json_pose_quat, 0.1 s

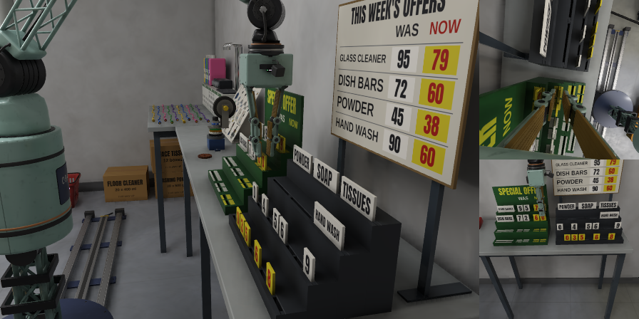R 714 -325 1004, 0 0 -100, -100 1 0, 20. Camera 430 -1290 1245, 21 94 -26, 98 -22 0
{"arm": {"position": [0.714, -0.325, 1.004], "rotation": [0.001, 0.703, -0.711, -0.001], "gripper": 0.020}}

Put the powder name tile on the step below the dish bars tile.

{"arm": {"position": [0.719, -0.338, 1.040], "rotation": [0.001, 0.703, -0.711, 0.000]}}
